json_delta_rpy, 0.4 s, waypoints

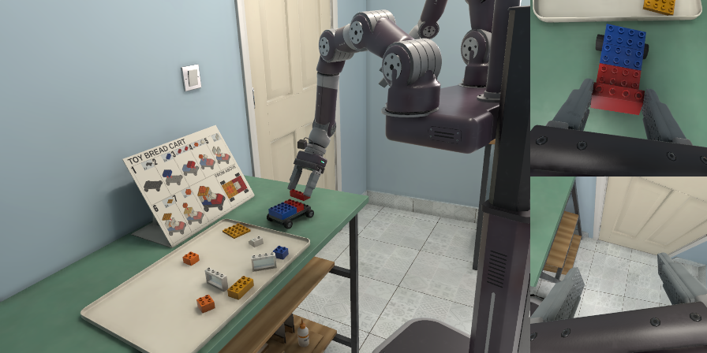R 447 -258 383, 67 14 -73, 53 -78 34, 94. L 433 214 88, -1 57 -82, 100 2 1, 62. Base. Camera -483 1069 611, 74 -58 -35, -64 -76 -9

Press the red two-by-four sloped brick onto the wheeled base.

{"right": {"position": {"x": 0.0, "y": 0.1, "z": 0.0}, "rotation": {"roll": -0.1, "pitch": 0.0, "yaw": 0.0}}, "left": {"position": {"x": -0.2, "y": 1.0, "z": -9.1}, "grip": 0.56}, "base": {"forward": 0.2, "left": 0.1, "turn_left": 0.0}}
